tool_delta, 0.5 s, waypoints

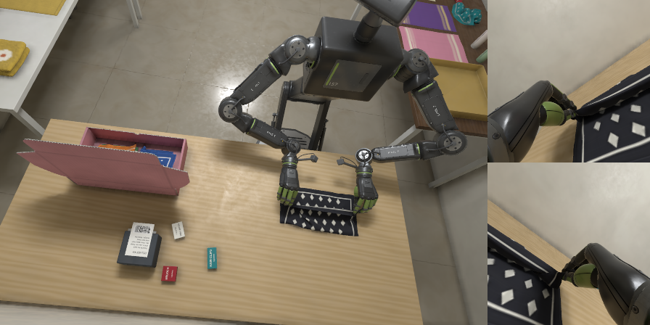R 284 1027 314, -8 74 -67, -6 -67 -74, 0, tips 15 44 125, 21 54 127, 4 49 126, -13 47 121, -28 49 109. L 565 1027 288, -6 74 -66, 6 67 74, 0, tips 17 -44 125, 23 -54 127, 4 -47 124, -13 -47 122, -27 -49 110. Base. Camera 1082, 9 90 42, 100 -10 0

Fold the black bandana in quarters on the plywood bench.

R500474487t501519493i499487495m501493497r500500500l500500500 L500523489500500500500t501480491i496516494m501504498 B500500500
